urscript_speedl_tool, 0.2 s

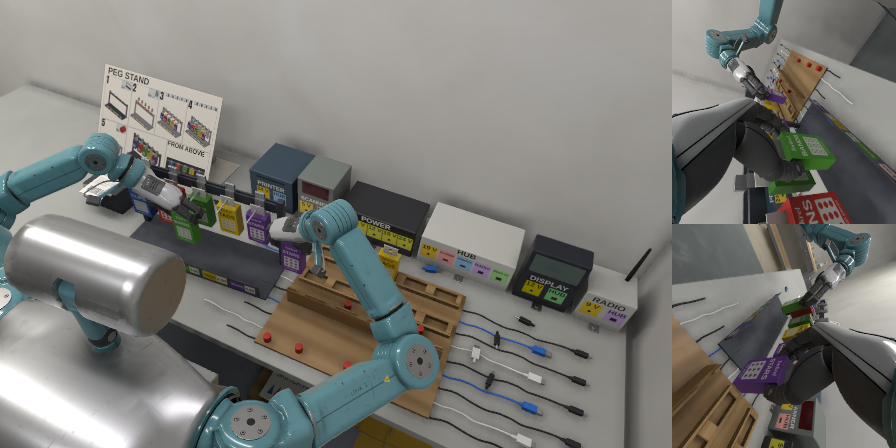R -62 775 718, 9 92 39, -93 -6 36, 48, tips 15 15 124, 22 78 125, 4 78 125. L -321 766 797, 22 92 33, -92 8 39, 48, tips 15 -15 124, 21 -77 125, 4 -78 125. Base. Camera 948, 3 70 72, 100 -5 0

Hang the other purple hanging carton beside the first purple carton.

speedl(in_tool([0.083, 0.202, -0.054, -0.03, 0.01, -0.05]), a=5) # right
rq_move(168) # right
set_thumb([0.000, 0.000, 0.000]) # right
set_index([0.000, 0.000, 0.000]) # right
set_middle([0.000, 0.000, 0.000]) # right
speedl(in_tool([-0.023, 0.004, 0.024, 0.00, 0.00, 0.00]), a=5) # left
rq_move(168) # left
set_thumb([0.000, 0.000, 0.000]) # left
set_index([0.000, 0.000, 0.000]) # left
set_middle([0.000, 0.000, 0.000]) # left
set_base([0.000, 0.000, 0.00])
